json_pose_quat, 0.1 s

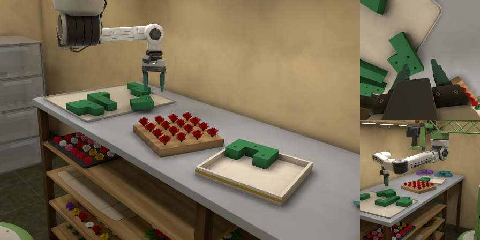R 730 133 95, -1 -4 -100, 67 -74 2, 58. Base. Camera -220 -1026 484, 65 68 -33, 73 -68 4
{"arm": {"position": [0.730, 0.133, 0.095], "rotation": [0.016, 0.932, 0.361, -0.011], "gripper": 0.058}, "base": [0.000, 0.000, 0.000]}

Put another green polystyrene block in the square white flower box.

{"arm": {"position": [0.736, 0.174, 0.083], "rotation": [0.030, 0.903, 0.429, -0.017]}}
